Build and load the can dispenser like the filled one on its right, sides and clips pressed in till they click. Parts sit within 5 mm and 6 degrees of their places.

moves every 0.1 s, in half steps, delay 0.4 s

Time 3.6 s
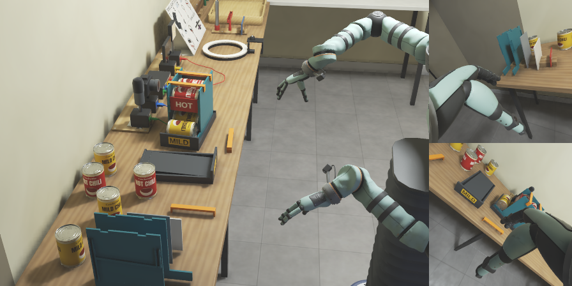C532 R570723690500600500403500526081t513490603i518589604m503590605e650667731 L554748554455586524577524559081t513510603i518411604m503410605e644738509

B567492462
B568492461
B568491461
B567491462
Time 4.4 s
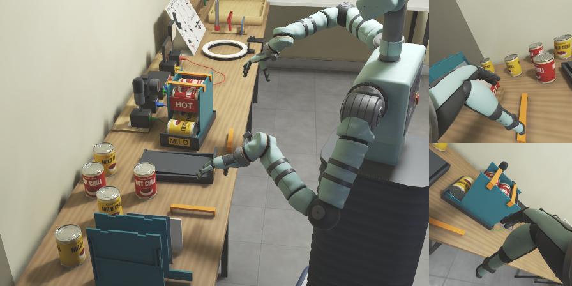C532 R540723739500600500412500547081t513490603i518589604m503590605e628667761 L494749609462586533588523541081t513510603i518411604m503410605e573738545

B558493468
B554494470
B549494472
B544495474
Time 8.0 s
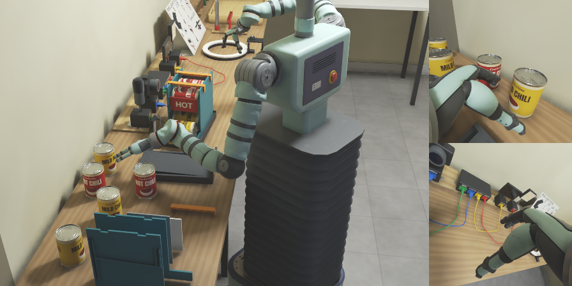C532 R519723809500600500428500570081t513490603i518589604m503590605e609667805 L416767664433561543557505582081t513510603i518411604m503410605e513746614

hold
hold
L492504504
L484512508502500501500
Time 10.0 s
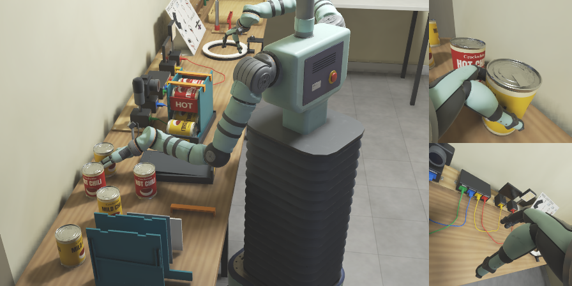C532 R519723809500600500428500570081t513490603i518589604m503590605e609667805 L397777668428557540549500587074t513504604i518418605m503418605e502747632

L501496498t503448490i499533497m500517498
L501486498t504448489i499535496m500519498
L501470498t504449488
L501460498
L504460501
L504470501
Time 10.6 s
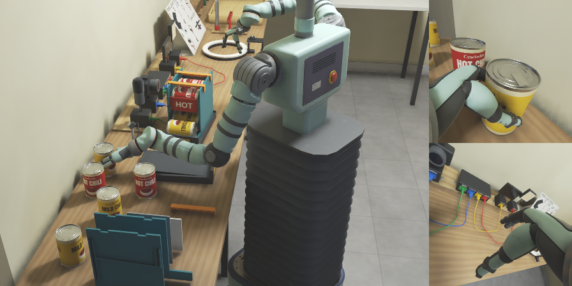C532 R519723809500600500428500570081t513490603i518589604m503590605e609667805 L397777668428557540549500587068t513501605i517420605m503420605e502747632

L504484498
hold
L503494500
hold
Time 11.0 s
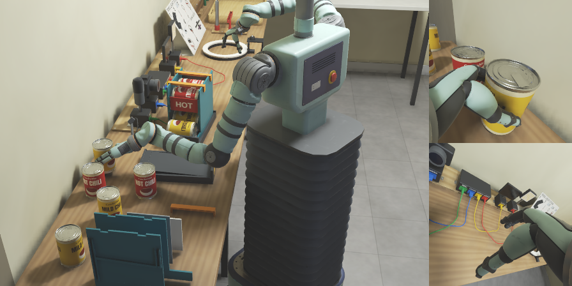C532 R519723809500600500428500570081t513490603i518589604m503590605e609667805 L397771668429557540549500587068t511500605i517420605m502420605e503747632

L504486501497502500500
L506472502491504499500
L512454504483510496500e489494487
L522438511473518493500e488492479
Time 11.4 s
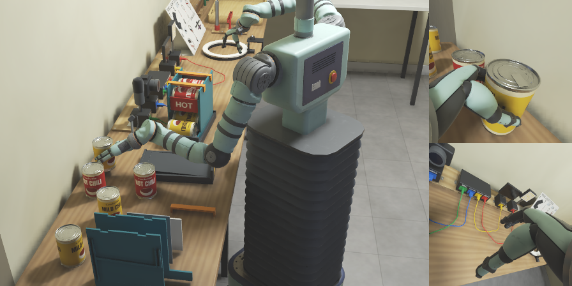C532 R519723809500600500428500570081t513490603i518589604m503590605e609667805 L397770668429557540549500587068t511500605i517420605m502420605e503747632

L533434516465522490500e490492483
L543436523461524489500
L547440526460526491500
L549446528458526490500
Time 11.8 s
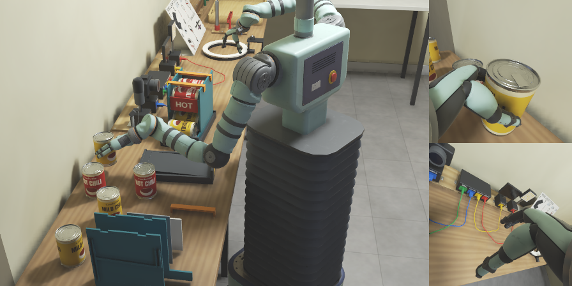C532 R519723809500600500428500570081t513490603i518589604m503590605e609667805 L398763669432563538554507584068t511500605i517420605m502420605e502747631

L552450530459526488500
L556452532459526488500e489496509
L556456532463524490500e488498513
L553462528468522490500e492502521
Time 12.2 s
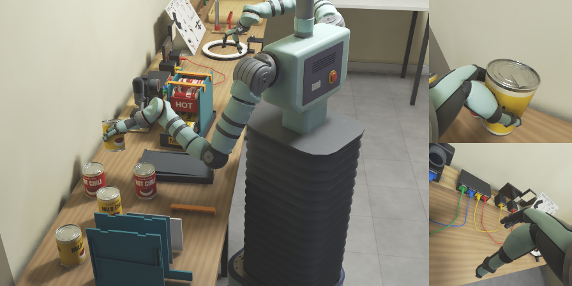C532 R519723809500600500428500570081t513490603i518589604m503590605e609667805 L408751674444578529569525568068t512500605i517420605m502420605e501746628

L543470523476516493500
L530476516485510497500
L519484508492506497500
L509490501497502498500
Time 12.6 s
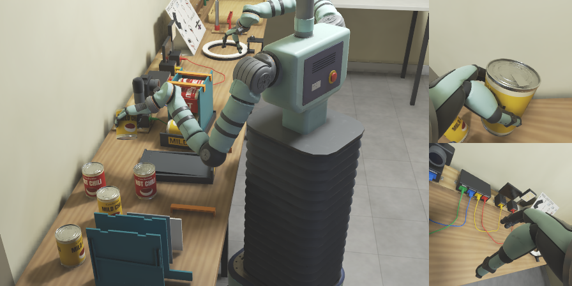C532 R519723809500600500428500570081t513490603i518589604m503590605e609667805 L420743680455588513582535544068t512501605i517420605m502420605e499745630

hold
hold
L503494500 B499499501
B495494510
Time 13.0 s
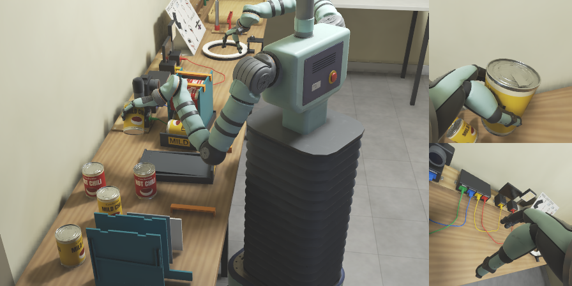C532 R519723809500600500428500570081t513490603i518589604m503590605e609667805 L425740683459591507586536535068t513501605i517420605m502420605e499746634

B486484527
B478474544
B472467555
B470464559
B471465557
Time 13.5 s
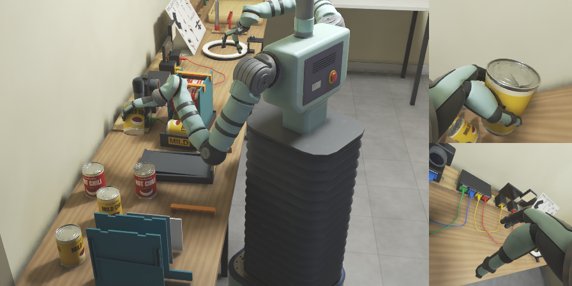C532 R518723808501600500428501569081t513490603i518589604m503590605e609667806 L426740682459591506586536536068t513501605i517420605m503420605e501746633

B476471547
B484481532
B494493514
hold
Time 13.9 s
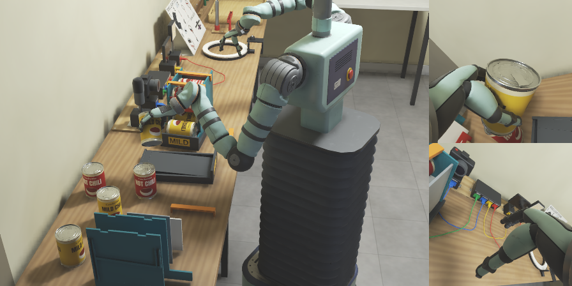C532 R518722800500600500418500557081t513490603i518589604m503590605e607667812 L446739660458591500579536549068t513501605i517420605m503420605e527746624

hold
hold
hold
L513488502
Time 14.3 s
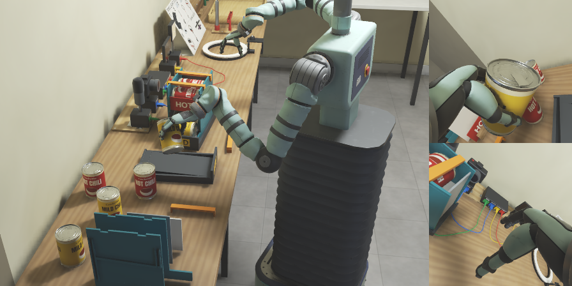C532 R518723795500600500412500548081t513490603i518589604m503590605e604667815 L461739649458591495574537557068t513501605i517420605m503420605e544746620

hold
hold
hold
hold
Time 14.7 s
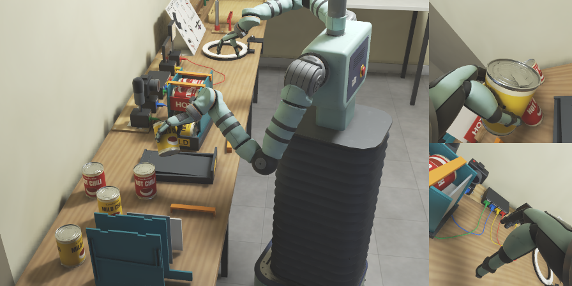C532 R515723794501600500412500548081t513490603i518589604m503590605e604667815 L459740648459591496574536557068t513501605i517420605m503420605e544746620

L516498512493506495500t503449489m501519498
L533502526484512491500
L545506537473518486500
L552510547465524480500
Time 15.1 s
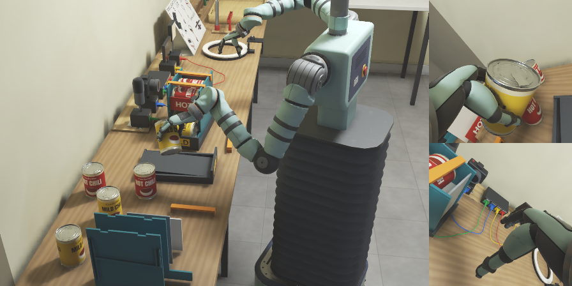C532 R516723795500600500412500548081t513490603i518589604m503590605e604667815 L459740648459591496574536557068t513501605i517420605m503420605e544746621

L553518553461528475500e499504519
L552524552458532473500
L551530549455532473500
L549538545457532474500
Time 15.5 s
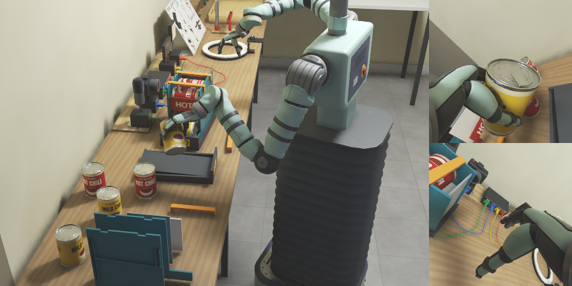C532 R516723794500600500412500548081t513490603i518589604m503590605e604667815 L465742653464593488581537546068t513501605i517420605m503420605e545747622

L540542536463528476500
L529544528470522481500
L517538517480516486500
L510526507487510491500t502450489i500535496m501519498
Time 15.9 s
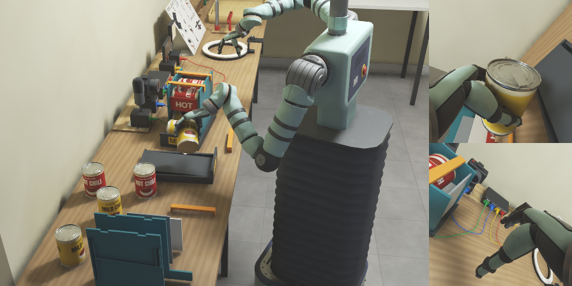C532 R516723794500600500412500548081t513490603i518589604m503590605e604667815 L477748664477591465594530514068t513501605i517420605m503420605e546748627

L504512501e492496494
hold
hold
hold
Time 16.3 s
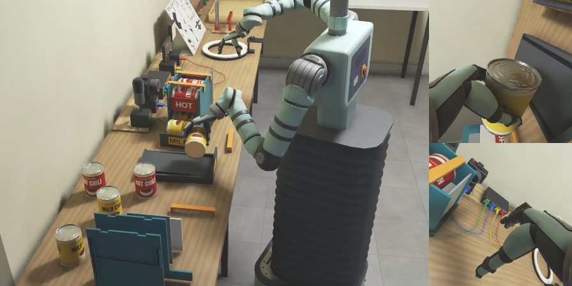C532 R516723795500600500412500548081t513490603i518589604m503590605e604667815 L483758670482583447598516492068t513501605i517420605m503420605e546749628

hold
L502506501
L500522500
L501534498500498500500
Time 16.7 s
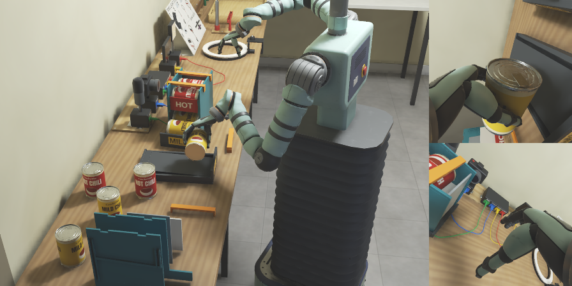C532 R516723794500600500412500548081t513490603i518589604m503590605e604667815 L483760670482582445598514489068t513501605i519420606m504420605e546748627

L501542498
L503540500
L503530500
L503518500
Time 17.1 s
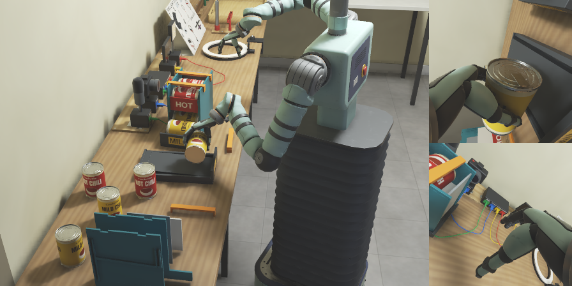C532 R516723794500600500412500548081t513490603i518589604m503590605e604667815 L483764670483582445598514490068t513501605i519420606m504420605e546748626

L503510500t502461495i498527499m500515499
L501504498t500486501i499509501m500505500
Lt500501500i500499500m500499500
Lt500501500
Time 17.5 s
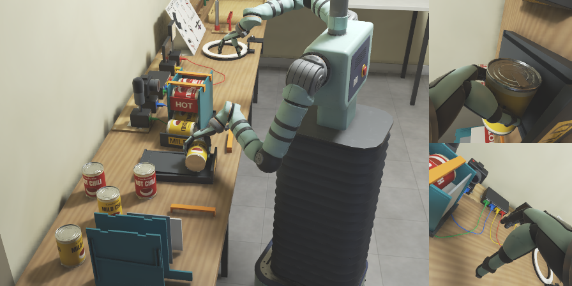C532 R516723794500600500412500548081t513490603i518589604m503590605e604667815 L483773670483582445599514490068t513501605i519420606m504420605e546748625

Lt500501500i501498500m500498500
Lt500501500i500498500m500497500
Li500498500
hold
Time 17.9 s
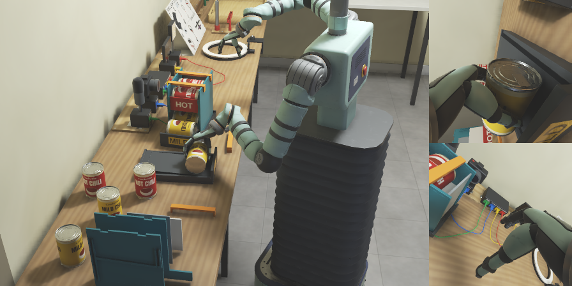C532 R516723794500600500412500548081t513490603i518589604m503590605e604667815 L483774670483582445599514490072t513503604i518419605m504419605e546748624

hold
hold
L503494500500500497500
L510480497497500483500e500502514
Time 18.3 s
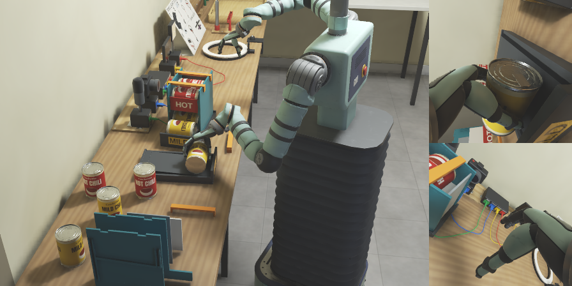C532 R516723794500600500412500548081t513490603i518589604m503590605e604667815 L483774670483582445599514490076t513505604i519417605m504416605e546748624

L517466497496500470500e505506531
L520464497498500469500
L522468496497500473500
L525474496497500483500i499499500
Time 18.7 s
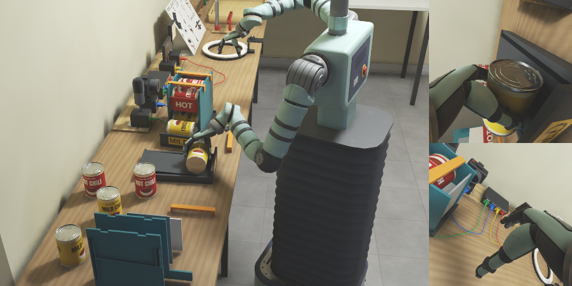C532 R516723794500600500412500548081t513490603i518589604m503590605e604667815 L484773670485582445599511490077t513505604i519416605m504416605e546748625

L525482496t500501500
L522490496
L514492498
L506486499
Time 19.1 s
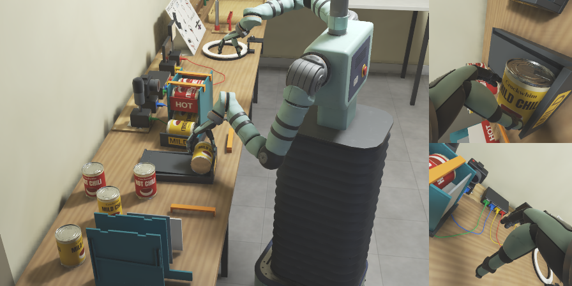C532 R516723795500600500412500548081t513490603i518589604m503590605e604667815 L489766669503582443599490490076t513505604i519416605m504416605e549750632

L501478498
L500484497
hold
hold
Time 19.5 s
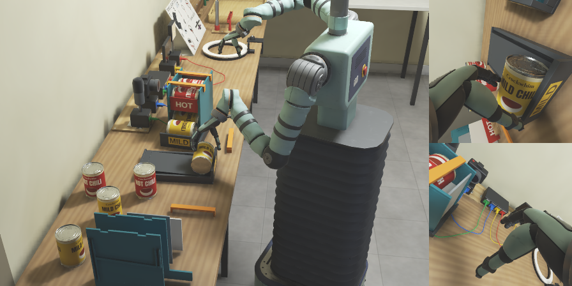C532 R517723794500600500412500548081t513490603i518589604m503590605e604667815 L492764669504582443599489490078t513506604i518415605m504416605e553751634

L501490498
L500484497
L498482489503498502500
L497484473508496506500t500502500i500498500m499497500
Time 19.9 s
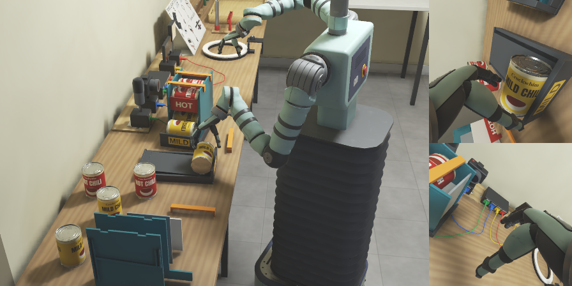C532 R516723795500600500412500548081t513490603i518589604m503590605e604667815 L492762669504582443599489490078t513506604i518415605m504416605e553751636

L491488440517488510500t500504499i500496499m499495500e503498444
L482490408527480517500t500504499i500496499e509494411
L474490395534474522500m500497500e516488398
L469492395538472522500e520480396
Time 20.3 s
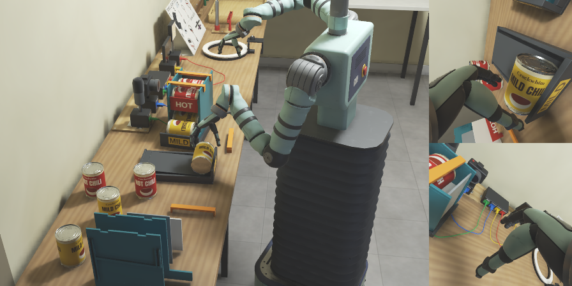C532 R516723795500600500412500548081t513490603i518589604m503590605e604667815 L492759667503583445599490491078t513506604i518415605m504416605e553751637

L462492402540472523500
L455492409539472525500
L449492417540472526500
L444492421540472526500e517476448
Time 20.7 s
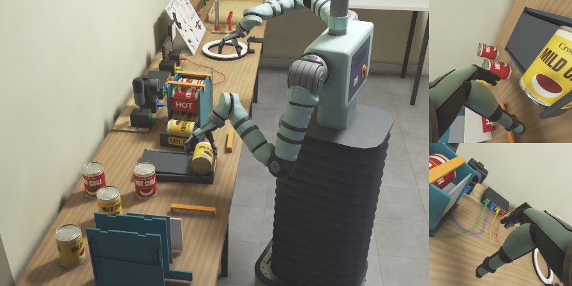C532 R517723794500600500412500548081t513490603i518589604m503590605e604667815 L487758649499594465600504507081t513510603i518411604m503411605e556750620

L437494426540470526500e510482465
L433496432543470526500e502492484
L428498439543470526500e494498498
L425498444540470526500e483502510
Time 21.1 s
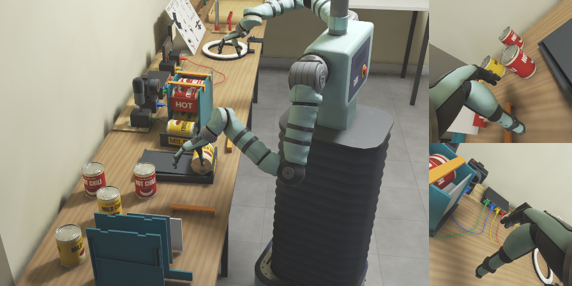C532 R516723794500600500412500548081t513490603i518589604m503590605e604667815 L476757630485599494594516531081t513510603i518411604m503411605e561744602

L422498444540470526500
L422502444540470526500
L421504446540470526500
L418508446540472523500
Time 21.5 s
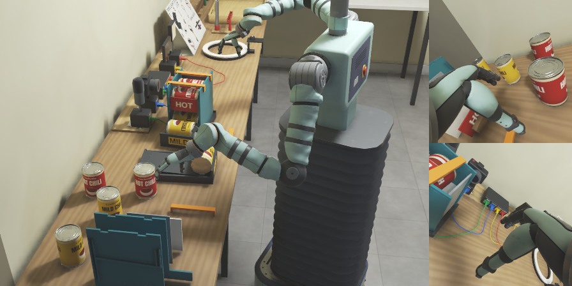C532 R516723794500600500412500548081t513490603i518589604m503590605e604667815 L459756616465592519580518557081t513510603i518411604m503411605e562742597

L420520448537474521500
L426530452530476519500
L444538465520484514500
L463542479510490507500
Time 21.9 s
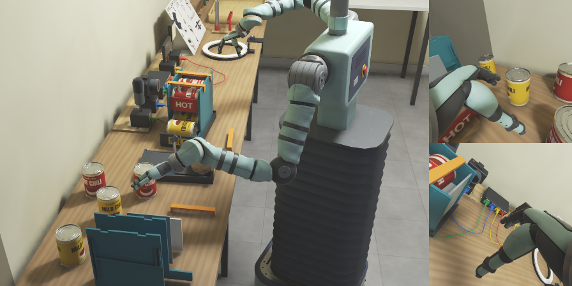C532 R516723794500600500412500548081t513490603i518589604m503590605e604667815 L440756604443574536562511578081t513510603i518411604m503411605e554742601

L481538492
L494530501
L500514503500500500500
hold
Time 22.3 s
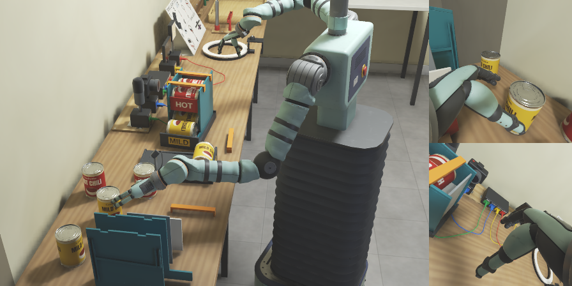C532 R516723794500600500412500548081t513490603i518589604m503590605e604667815 L425762594429558540549501587081t513510603i518411604m503411605e543740606

hold
hold
L502498501
L498502503
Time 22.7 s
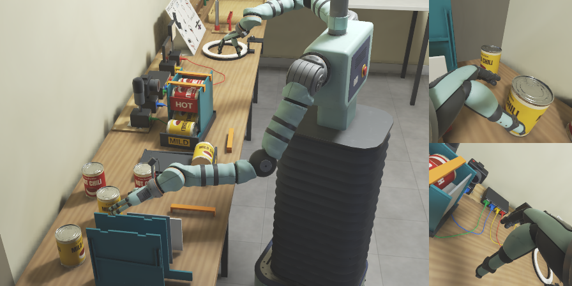C532 R516723794500600500412500548081t513490603i518589604m503590605e604667815 L423767593428557539548501588081t513510603i518411604m503411605e539740608

L491510509
L482516514
L472522519
L468524521
L472522519
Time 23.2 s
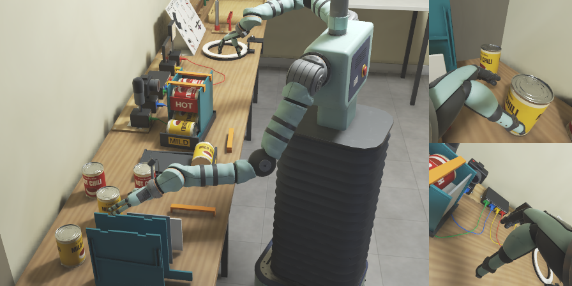C532 R516723794500600500412500548081t513490603i518589604m503590605e604667815 L423769593428557539548500588081t513510603i518411604m503411605e539740608

L480516515
L486508510
L492502504
L499498502
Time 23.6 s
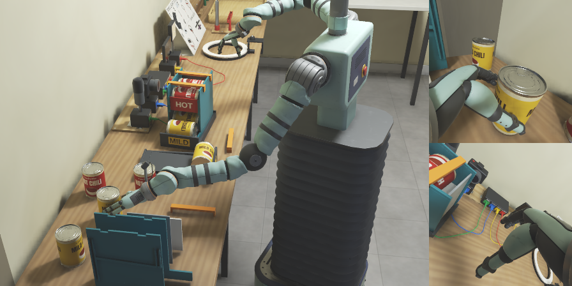C532 R516723794500600500412500548081t513490603i518589604m503590605e604667815 L416774598428557540548500587081t513510603i518411604m503411605e532737613

hold
hold
Lt500490501m500505500
Lt500485501m500511500
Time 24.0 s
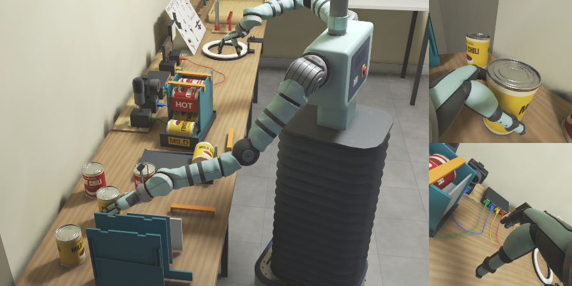C532 R516723794500600500412500548081t513490603i518589604m503590605e604667815 L413777599428557539548500587081t513510603i518411604m503411605e526734616

Lt500485501m500512500
Lt500497500m500512500
Lt500491501i500507502m500502500
Lt501471499i499520504m500509500
Lt503452491i499531503m500515499
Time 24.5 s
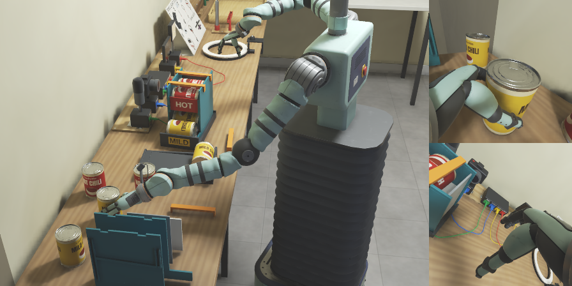C532 R516723794500600500412500548081t513490603i518589604m503590605e604667815 L413777599428557539548500588075t513502604i518410604m503417605e526734616

Lt504448487i499531502m500518498
L502486501t504448486i500530502m501520498
L502470501500500500500
L503460500
L504458501i499528501e508502489
